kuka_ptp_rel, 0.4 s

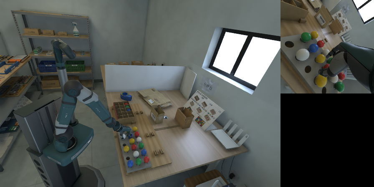R joints -40 11 141 -13 -14, 386 283 876, 17 -5 -98, 62 78 7, 31, tips 15 15 124, 15 79 125, 6 43 74. Torso joints 559. Base. Camera 692 -426 1761, -27 82 -51, 93 37 10

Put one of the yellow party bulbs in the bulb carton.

PTP_REL {A1 6.40, A2 2.23, A3 2.46, A4 -4.98, A5 -0.29}
GRIP(31.0)
